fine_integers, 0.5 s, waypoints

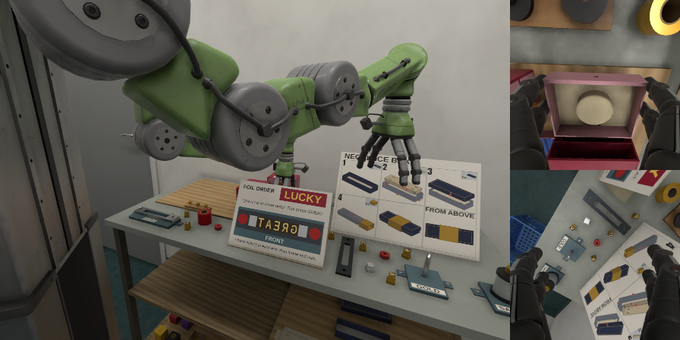R 635 36 279, 0 0 -100, 0 100 0, 126, tips 18 -74 147, 18 74 147, -18 74 147, -18 -74 147. L 513 396 78, 0 0 -100, -63 -77 0, 117, tips 18 67 147, 18 -66 147, -18 -66 147, -18 66 147. Base. Camera 142 -448 456, 27 92 -28, 96 -28 1
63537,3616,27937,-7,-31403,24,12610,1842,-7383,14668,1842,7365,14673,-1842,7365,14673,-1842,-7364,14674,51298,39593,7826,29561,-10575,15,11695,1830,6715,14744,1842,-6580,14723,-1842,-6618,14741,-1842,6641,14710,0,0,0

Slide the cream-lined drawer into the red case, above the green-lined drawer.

63542,3622,27924,-6,-31415,27,12610,1842,-7381,14669,1842,7362,14675,-1842,7362,14675,-1842,-7362,14675,50370,40474,7648,29619,-10600,-58,10222,1830,5810,14925,1842,-5034,14997,-1842,-5210,14998,-1842,5127,14976,3,-2,-3
